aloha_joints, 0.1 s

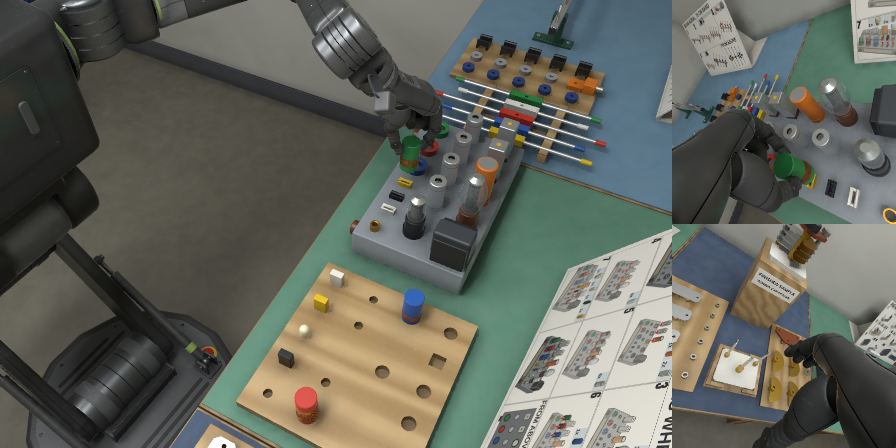R joints 114 75 -89 116 -104 85 -128, 443 -352 248, 0 0 -100, 98 -19 0, 96, tips 15 -12 123, 21 106 124, 4 106 125, -13 107 122, -28 104 102. L joints 94 67 -86 108 56 -95 88, 485 401 148, 0 0 -100, -65 -76 0, 13, tips 16 -28 124, 17 -66 125, 7 -45 63, -10 -43 56, -22 -42 51. Torso joints 303. Base. Camera 773 -259 807, -35 54 -77, 84 54 -1
[1.642, 1.165, -1.504, 1.888, 0.972, -1.658, 1.528, 0.13, 0.016, -0.028, 0.124, 0.017, -0.066, 0.125, 0.007, -0.045, 0.063, -0.010, -0.043, 0.056, -0.022, -0.042, 0.051, 1.989, 1.302, -1.550, 2.031, -1.816, 1.480, -2.230, 1.00, 0.015, -0.012, 0.123, 0.021, 0.106, 0.124, 0.004, 0.106, 0.125, -0.013, 0.107, 0.122, -0.028, 0.104, 0.102, 0.303, 0.000, 0.000, 0.000]

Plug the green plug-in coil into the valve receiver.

[1.621, 1.264, -1.493, 1.839, 0.963, -1.568, 1.410, 0.00, 0.019, -0.048, 0.117, 0.018, -0.045, 0.118, 0.007, -0.045, 0.063, -0.010, -0.043, 0.056, -0.021, -0.042, 0.051, 1.983, 1.304, -1.555, 2.034, -1.822, 1.473, -2.227, 1.00, 0.015, -0.012, 0.123, 0.021, 0.106, 0.124, 0.004, 0.106, 0.125, -0.013, 0.107, 0.122, -0.028, 0.104, 0.102, 0.306, 0.000, 0.000, 0.000]
